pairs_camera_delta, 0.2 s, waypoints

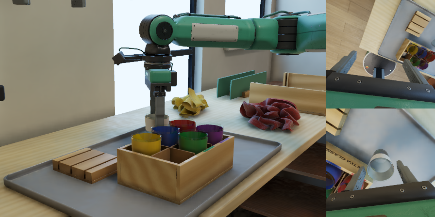R -15 21 930, -1 97 23, -16 -23 96, 74. L -151 -152 521, -1 97 23, 38 -21 90, 110. Base. Camera 331, 1 -97 -23

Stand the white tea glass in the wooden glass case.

R: position x=+0 y=+0 z=+0 grip=-20 | L: position x=+0 y=+0 z=+0 | base forward=+0 left=+0 turn_left=+0.0
